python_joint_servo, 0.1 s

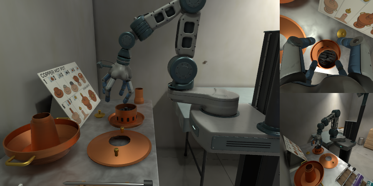R joints 18 -21 -12 140 5 37 109, 516 -68 968, 27 -7 -96, -35 -94 -3, 95, tips 0 -57 158, 57 0 157, 0 57 158, -57 0 158. Torso joints 590. Base. Camera 328 739 1223, 8 -96 -28, -100 -9 0
arm.servo_j([0.322, -0.360, -0.212, 2.438, 0.094, 0.646, 1.898])
arm.gripper.move(0.095)
arm.move_thumb(0.000, -0.057, 0.158)
arm.move_index(0.057, 0.000, 0.157)
arm.move_middle(0.000, 0.057, 0.158)
arm.move_ring(-0.057, 0.000, 0.158)
torso.move(0.590)
base.move(0.000, 0.000, 0.000)

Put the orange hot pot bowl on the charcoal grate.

arm.servo_j([0.284, -0.432, -0.199, 2.404, 0.130, 0.570, 1.861])
arm.move_middle(0.000, 0.058, 0.158)
arm.move_ring(-0.058, 0.000, 0.158)
